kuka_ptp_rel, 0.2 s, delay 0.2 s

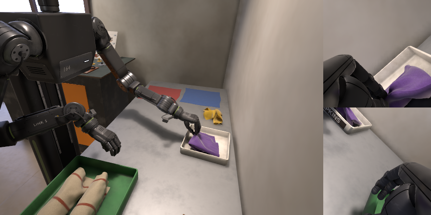R joints -27 25 -32 137 -26 -66 44, 308 -126 891, 14 0 -99, 99 0 14, 30, tips 12 18 104, 18 61 105, 4 61 105, -11 61 102, -23 63 91. L joints 20 17 -36 80 -17 -33 48, 619 121 867, 45 -5 -89, -89 9 -45, 0, tips 11 -27 105, 17 -39 104, 5 -40 106, -11 -39 103, -23 -40 92. Torso joints 831. Base. Camera 627 -608 1383, -21 85 -48, 97 26 3

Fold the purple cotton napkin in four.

R: GRIP(30.8)
L: PTP_REL {A1 -0.24, A2 0.04, A3 -0.02, A4 0.02, A5 0.14, A6 -0.02, A7 -0.02}
